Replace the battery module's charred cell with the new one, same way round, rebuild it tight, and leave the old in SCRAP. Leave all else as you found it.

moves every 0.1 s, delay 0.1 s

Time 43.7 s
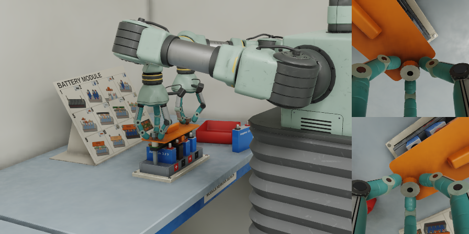C513 R507599658500600500400500504029t500478646i519511646m481511646e577547668 L482599615501600500578499437029t500522646i520488646m481489646e478525546

Rt500503501i498499501m502499501 Lt500498501i498501501m502501501
Rt500501499i498499499m502499499 L501498499t500501500i498501499m501500499
Rt500508496i490494494m511494494 Lt500494496i490506494m510505494
Rt500513493i483490489m518490489 Lt500488494i483510490m517510490
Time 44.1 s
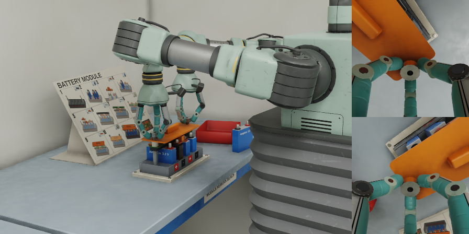C513 R507598658500600500400500504024t500479646i517510646m482510646e577547668 L482599615500600500578500437024t500520646i518489646m483490646e478525546

Rt500513494i483490490 Lt500487494m517510490
Ri483491490 Lm516509491
Lt500493497i491506495m510505495
hold
R501498499500488500500 L501498499500488501500m510506495
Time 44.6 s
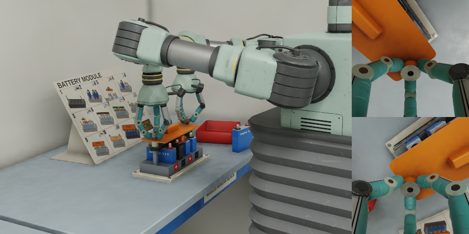C513 R507599658500600500400500503021t500481645i516509645m484509645e577547669 L482599615501600500578499438022t500519645i517490645m485491645e478525546

R501498499500466500500 L501498499500466501500
R501498499500446500500 L502498499500446500500
R501498499500436500500 L502498499501436500500
R501498499500434500500 L501498499500434500500t500492496i489506494m510508494e498511501
